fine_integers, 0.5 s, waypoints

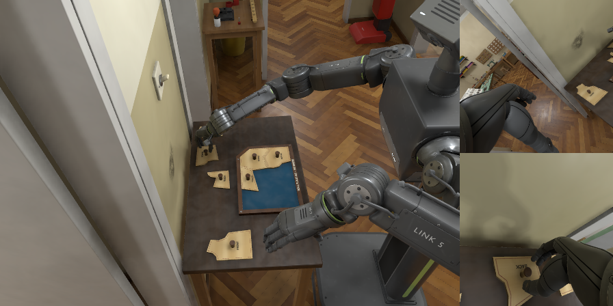R 683 -229 847, -1 0 -100, 78 -63 -1, 34, tips 13 16 105, 20 62 106, 6 63 106, -8 34 55, -18 33 50. L 414 338 1175, 0 0 -100, -100 0 0, 81, tips 13 10 103, 18 -89 104, 3 -90 105, -11 -90 102, -24 -88 86. Base. Camera 484 696 1806, 8 -68 -73, -100 -5 -6
68283,-22907,84748,-28290,-13482,118,3391,1259,1616,10476,2023,6235,10561,560,6298,10560,-810,3415,5498,-1827,3287,4957,41416,33840,117516,22206,-22190,-17,8060,1264,1036,10329,1773,-8906,10425,334,-8955,10524,-1054,-9011,10210,-2363,-8790,8573,0,0,0

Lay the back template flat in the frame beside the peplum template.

68631,-23144,84522,-28447,-13387,59,3402,1275,1534,10474,2020,6238,10559,557,6302,10557,-812,3420,5443,-1815,3291,4892,41366,33851,117523,22208,-22197,-20,8060,1264,1036,10329,1773,-8906,10425,334,-8955,10524,-1054,-9011,10210,-2363,-8790,8573,4,-12,0
